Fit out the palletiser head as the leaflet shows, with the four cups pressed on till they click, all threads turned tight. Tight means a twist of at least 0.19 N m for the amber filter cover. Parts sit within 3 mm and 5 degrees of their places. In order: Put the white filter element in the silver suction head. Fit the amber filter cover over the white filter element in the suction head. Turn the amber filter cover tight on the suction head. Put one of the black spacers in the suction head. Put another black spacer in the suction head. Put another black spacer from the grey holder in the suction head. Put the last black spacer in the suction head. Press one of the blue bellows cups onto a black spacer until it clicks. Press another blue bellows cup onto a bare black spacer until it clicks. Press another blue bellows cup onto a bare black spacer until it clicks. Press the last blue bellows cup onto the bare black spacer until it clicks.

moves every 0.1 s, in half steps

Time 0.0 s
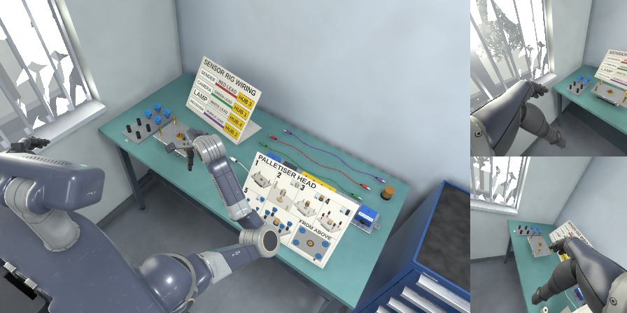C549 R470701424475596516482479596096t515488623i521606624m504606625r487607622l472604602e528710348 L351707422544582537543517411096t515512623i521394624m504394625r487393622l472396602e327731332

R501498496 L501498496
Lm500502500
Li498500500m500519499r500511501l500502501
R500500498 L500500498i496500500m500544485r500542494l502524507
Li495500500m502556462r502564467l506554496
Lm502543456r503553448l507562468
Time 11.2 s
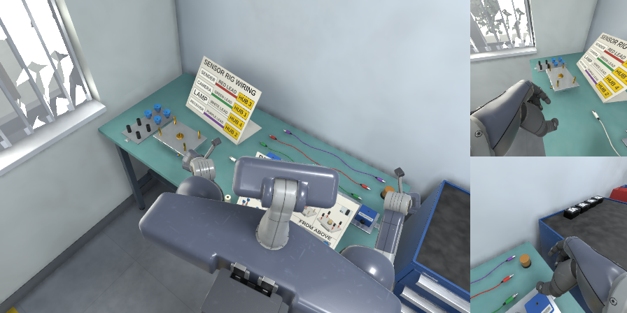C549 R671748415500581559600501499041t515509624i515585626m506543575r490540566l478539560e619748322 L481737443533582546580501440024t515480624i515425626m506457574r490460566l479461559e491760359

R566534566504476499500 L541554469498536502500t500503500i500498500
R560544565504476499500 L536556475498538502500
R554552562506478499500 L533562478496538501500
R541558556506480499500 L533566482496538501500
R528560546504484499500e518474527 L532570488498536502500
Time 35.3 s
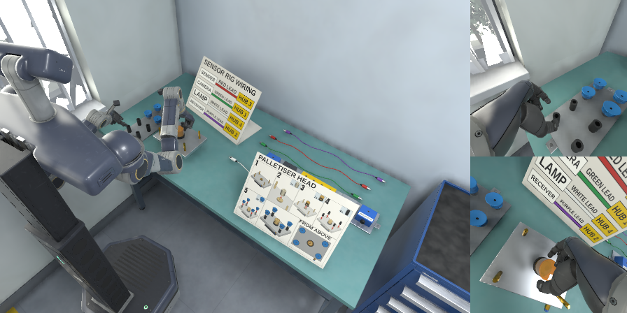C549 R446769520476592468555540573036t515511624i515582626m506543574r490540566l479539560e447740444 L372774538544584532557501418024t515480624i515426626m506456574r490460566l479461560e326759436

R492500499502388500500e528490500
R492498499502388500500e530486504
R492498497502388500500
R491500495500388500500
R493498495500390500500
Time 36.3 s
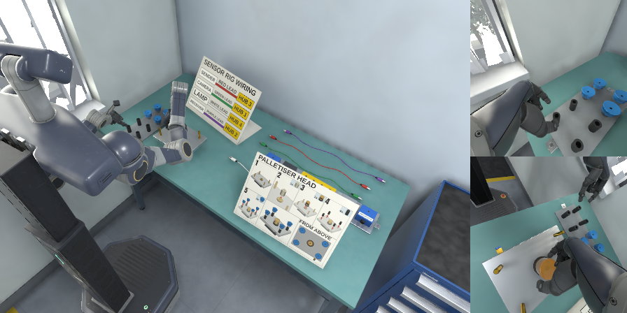C549 R445769519539592497408539507036t515511624i515582626m506543574r490540566l479539560e456730449 L372774538544584532557501418024t515480624i515426626m506456574r490460566l479461560e326759436

R502498488500388500500
R503500490498388500500
R505498493500388500500
R507498493500392502500t500504500i500496500
R507498493500404500500t500510500i500495500
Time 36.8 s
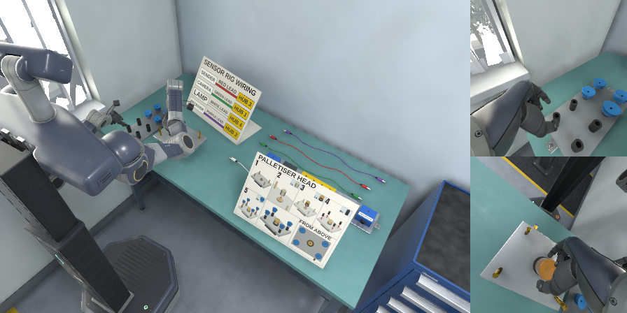C549 R445769519522592533449539423035t515512624i515581626m506543574r490540566l479539560e458725452 L372774538544584532557501418024t515480624i515426626m506456574r490460566l479461560e326759436

R505500495500422500500t500505500i500495500e524476503
R503500496498456500500t500499500i500495500
R501498496498486500500t499501500i500498500
Rt499509499i501491499m500500498r500500499l500500499
Rt500518497i502485497m500500497r500500497l500500497
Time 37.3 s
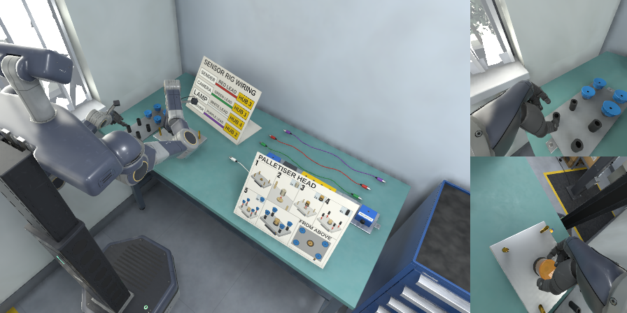C549 R445769518509592538481539410029t516515625i515576626m506543574r490540566l479539559e461722452 L373774538544584532557501418024t515480624i515426626m506456574r490460566l479461560e326759436

Rt500521496i502481496m500500497l501500497
Rm500500497r500500497
R498498498502516500500t501522495i502480495m500500497r500500497l501501497
R494498499502546500500m500500497
R492498501502576500500m500500497r500500497
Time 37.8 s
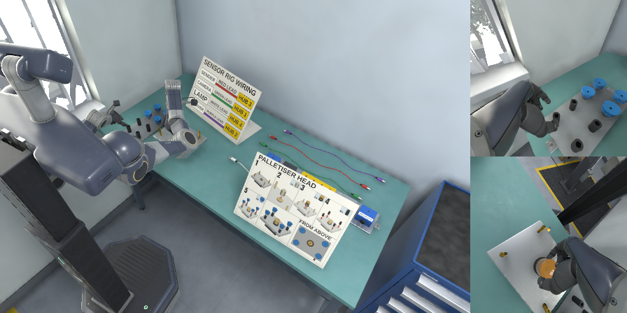C549 R445769518515592536466538414026t516518624i516574625m506543569r490540561l479540555e460722453 L373774538544584532557501418024t515480624i515426626m506456574r490460566l479461560e326759436

R492498503502596500500m500500497r500500497l500500498
R491498505502606498500
R493498505502608498500t501520496m500500497r500501497l500500498e499514490
R495498507502608498500
R499498508502610498500
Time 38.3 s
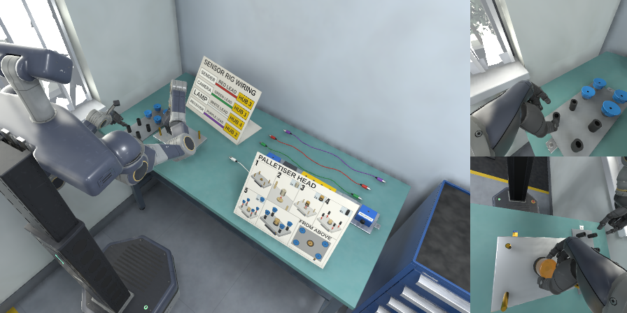C549 R445769519538592507410538480026t516518624i516574625m506543565r490541557l479540552e458726451 L373774538544584532557501418024t515480624i515426626m506456574r490460566l479461560e326759436

R501498508502610498500m500501498r499501499l500501499
R503500506502610498500
R505500507500610498500
R505498505498610498500m500501499r500502499l500501499
R507498505498608498500
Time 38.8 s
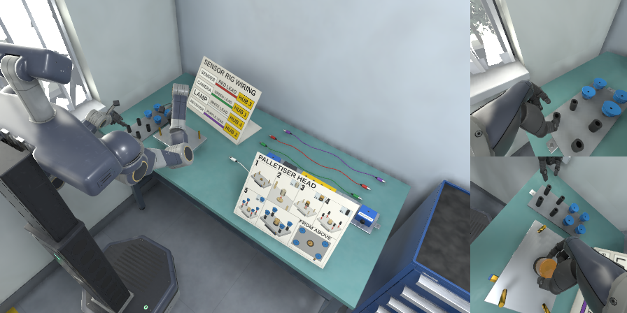C549 R445769520525592471438538569026t517518624i516574625m506544563r490542556l478541551e456733446 L372774538544584532557501418024t515480624i515426626m506456574r490460566l479461560e326759436

R510500503500608498500
R510498499498610498500
R510498497498610498500
R511500495498610498500e486510498
R509498493498610498500e486506502
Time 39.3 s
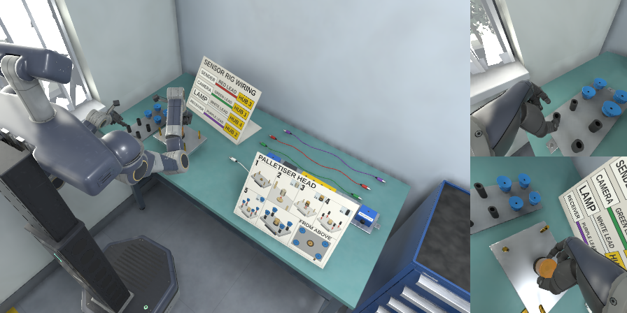C549 R446769520487592464528538588027t517518624i516574625m506545562r490543556l478542551e452739442 L372774538544584532557501418024t515480624i515426626m506456574r490460566l479461560e326759436

R509498493496608499500
R507498491496608501500
R506498489498610500500
R504498488498610500500
R502498488498610502500
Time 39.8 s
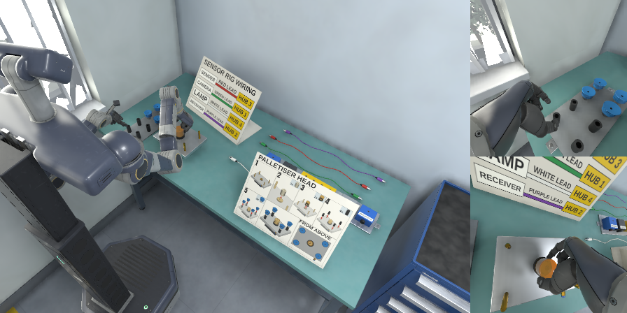C549 R446769520462592493590538519027t517518624i516574625m506545562r490543556l478542551e445740444 L372774538544584532557501418024t515480624i515426626m506456574r490460566l479461560e326759436

R500498486500610502500
R500498488500592502500
R499498492498562502500
R499498492500542502500 L501498496
R499498494500536502500
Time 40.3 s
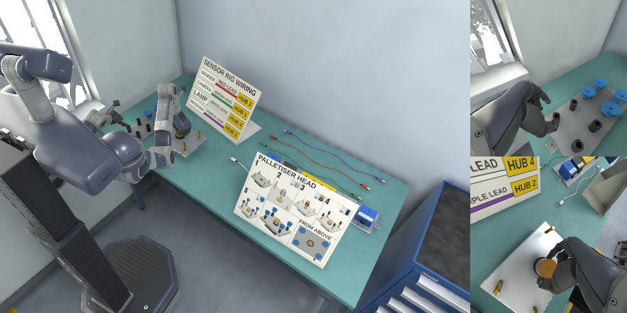C549 R446769519467592520579538453027t517518624i516574625m506545562r490543556l478542551e439738448 L372774538544584532557501418024t515480624i515426626m506456574r490460566l479461560e326759436

R499496494502536502500e479494509
R499496494502536502500e448496511
R497498494502550502500e425488518
R495498493502576500500e424476524
R493498493502588500500e440470524
